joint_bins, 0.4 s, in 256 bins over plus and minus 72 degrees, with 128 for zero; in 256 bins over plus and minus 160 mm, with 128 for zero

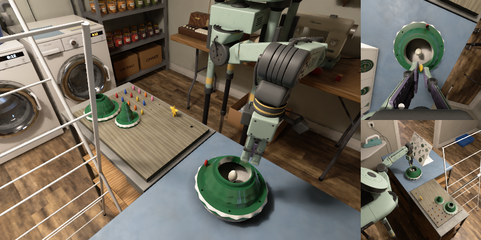R joints -78 107 81 75 -106 -103 73, 680 353 180, 0 -1 -100, -96 -28 1, 11. Torso joints 604. Base. Camera 1077 446 591, -59 -49 -63, -64 77 1

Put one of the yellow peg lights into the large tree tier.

132 120 136 111 136 135 132 13 128 128 128 128
